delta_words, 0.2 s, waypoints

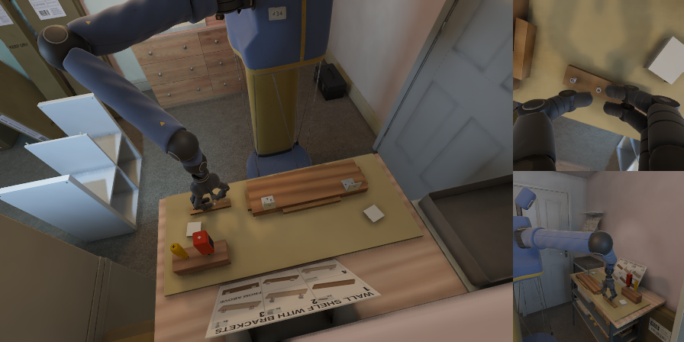R -242 866 456, 0 100 -1, -87 0 -50, 17, tips 0 -21 159, 15 19 160, -15 19 160. Camera 914, -6 82 57, 100 7 0

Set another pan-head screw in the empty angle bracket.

R right 1 down 8 near 1 tipaway 0 open 1t500500500i500500500m500500500
